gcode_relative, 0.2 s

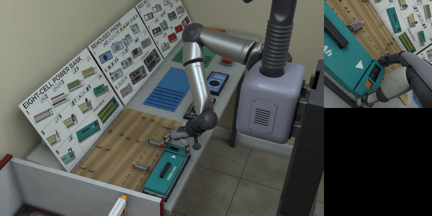R 336 -3 36, 5 -4 -100, 100 -1 5, 72, tips 13 -4 105, 20 80 105, 5 81 105, -8 36 46. Base. Camera -64 1010 1065, 33 -72 -61, -92 -40 -1

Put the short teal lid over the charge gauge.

G91 G1 X0.2 Y0.2 Z-0.7 A0.3 B1.0 C-0.4 S57.2
